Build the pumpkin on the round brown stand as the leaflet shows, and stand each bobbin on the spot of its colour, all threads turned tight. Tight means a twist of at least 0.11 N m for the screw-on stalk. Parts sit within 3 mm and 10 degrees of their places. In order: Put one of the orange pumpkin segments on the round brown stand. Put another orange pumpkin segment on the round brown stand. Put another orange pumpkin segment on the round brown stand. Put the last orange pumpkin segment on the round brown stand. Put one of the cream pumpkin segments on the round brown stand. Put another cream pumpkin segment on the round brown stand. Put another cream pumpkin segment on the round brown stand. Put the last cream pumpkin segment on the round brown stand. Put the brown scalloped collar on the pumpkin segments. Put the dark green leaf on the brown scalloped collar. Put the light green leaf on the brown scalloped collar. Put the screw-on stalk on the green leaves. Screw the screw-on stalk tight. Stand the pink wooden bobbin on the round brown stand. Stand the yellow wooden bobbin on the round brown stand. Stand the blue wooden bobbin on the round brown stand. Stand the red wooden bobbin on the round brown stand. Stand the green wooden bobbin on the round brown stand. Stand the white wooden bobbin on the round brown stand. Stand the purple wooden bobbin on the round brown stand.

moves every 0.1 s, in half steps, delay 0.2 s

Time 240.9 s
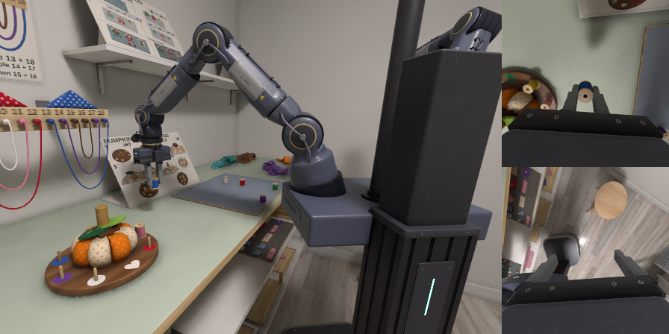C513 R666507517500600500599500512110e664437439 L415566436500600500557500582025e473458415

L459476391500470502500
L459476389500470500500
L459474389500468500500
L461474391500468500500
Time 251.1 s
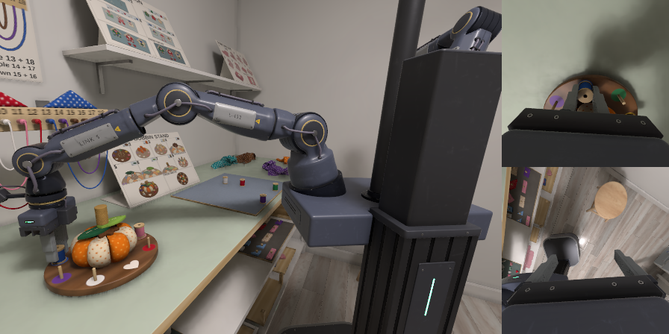C513 R666507516500600500599500512110e664437439 L387589367500600500486500599025e456499390

L502504499500508500500
hold
hold
L502482499
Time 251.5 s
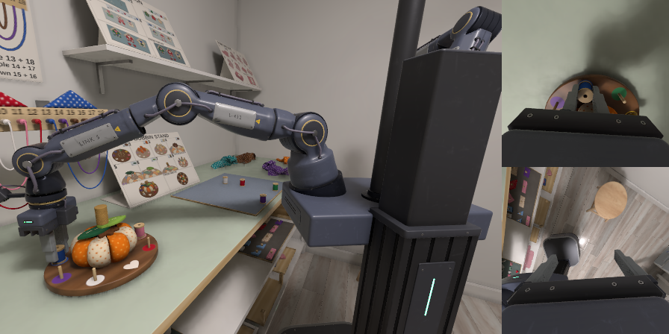C513 R666507516500600500599500512110e664437439 L387589367499600500491500600025e456499390

L502460499
L500444498
L502448499
L502466500
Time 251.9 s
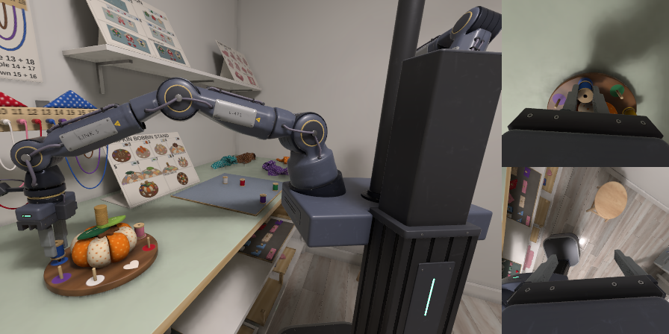C513 R666507516500600500599500512110e664437439 L387584367499600500491500600025e456497390

hold
L502498500
hold
hold
hold
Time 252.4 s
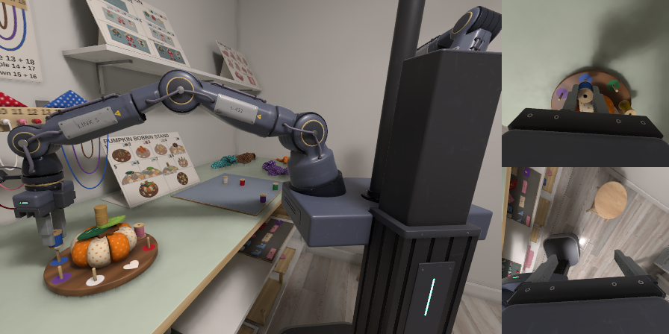C513 R666507516500600500599500512110e664437439 L387579367500600500491500600025e457493390

L502508499
L502520499
L502526499
L502524500
L502522500
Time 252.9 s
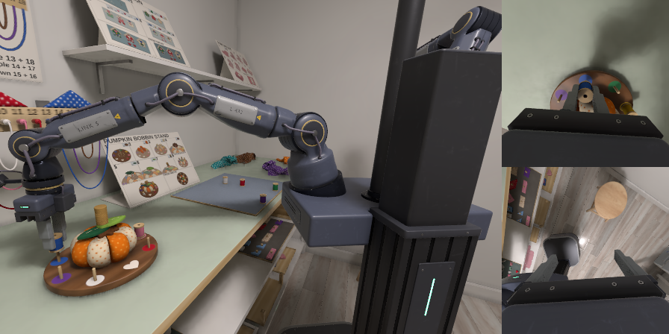C513 R666507516500600500599500512110e664437439 L387582367500600500491500600025e457494390

L502522499
L502522499
L502520499
L502512500
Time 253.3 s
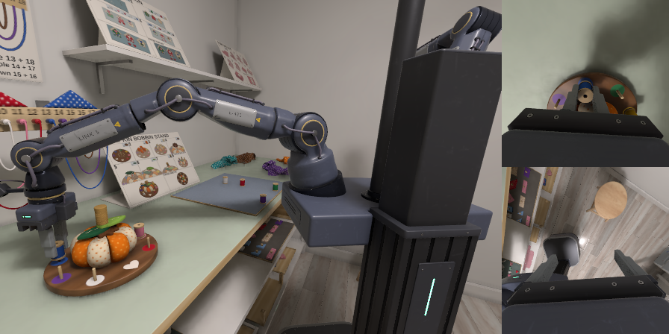C513 R666507516500600500599500512110e664437439 L387587367500600500491500600025e456497390

hold
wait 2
L502500499500500500514
hold
hold
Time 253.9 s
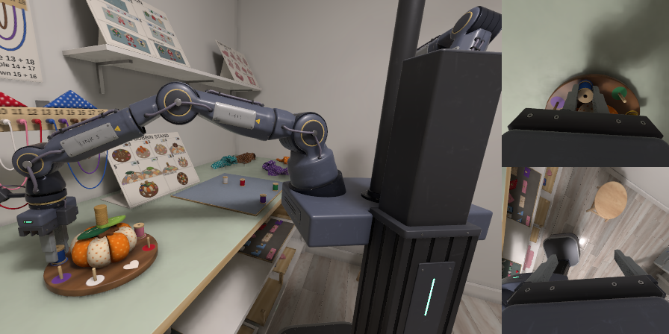C513 R666507516500600500599500512110e664437439 L387589367500600500491500600025e456499390

hold
hold
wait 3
L500466500500500500505
L502430500e509458496
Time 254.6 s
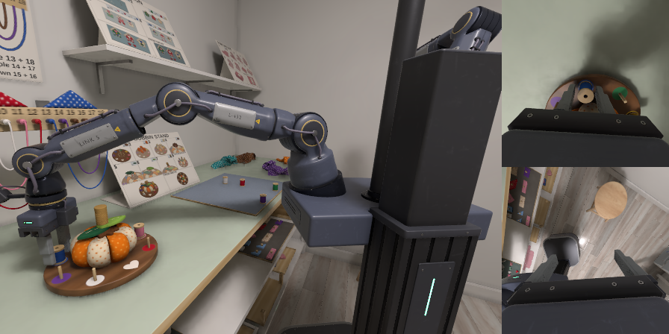C513 R666507516500600500599500512110e664437439 L388589367500600500491500600039e456499390

L503398503
L510392509
L521398532
L536414556
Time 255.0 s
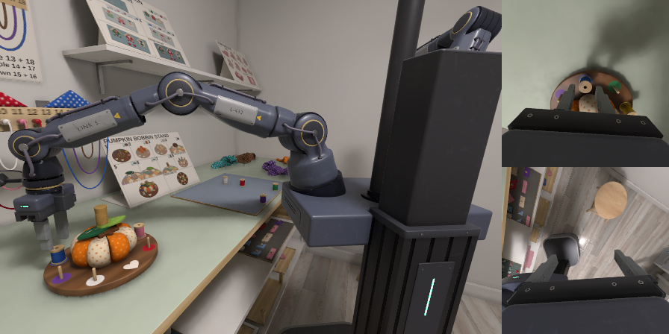C513 R666507516500600500599500512110e664437439 L388578367500600500491500600040e458492390

L549442578
L558470590
L562494598
L562504598
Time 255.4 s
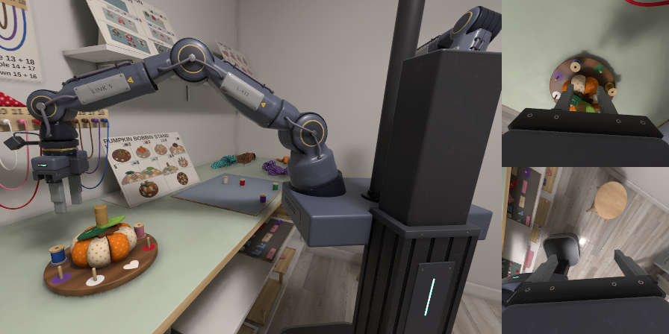C513 R666507516500600500599500512110e664437439 L394560377499600500491500600044e465473396

L563510596
L562512600
L562512598
L562512598
